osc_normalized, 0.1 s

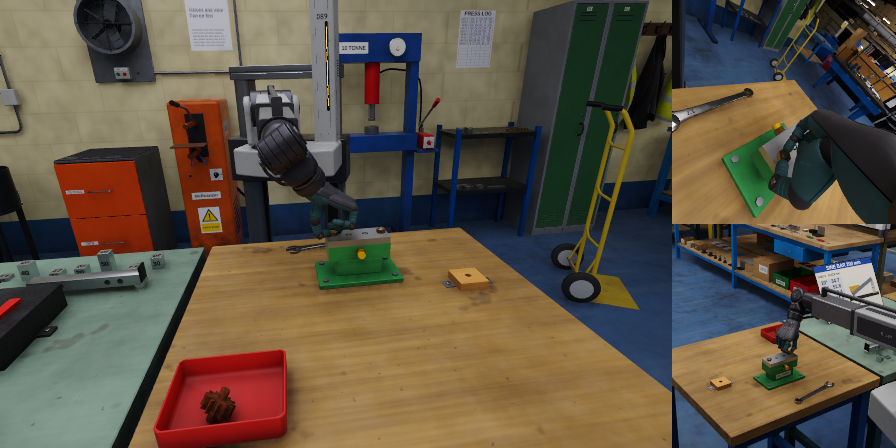R 597 296 93, 0 -1 -100, -65 76 -1, 0, tips 18 33 103, 19 61 104, 6 34 83, -8 30 75, -17 32 67. Base. Camera 1295 414 394, -92 -15 -36, -15 99 -2

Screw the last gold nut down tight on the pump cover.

[0.002, -0.002, -0.001, -0.002, 0.002, -0.327, 1.00, 0.000, 0.000, 0.000, 0.000, 0.000, 0.000, 0.000, -0.005, -0.009, 0.000, -0.003, -0.009, -0.004, 0.005, -0.011, 0.000, 0.000, 0.000]
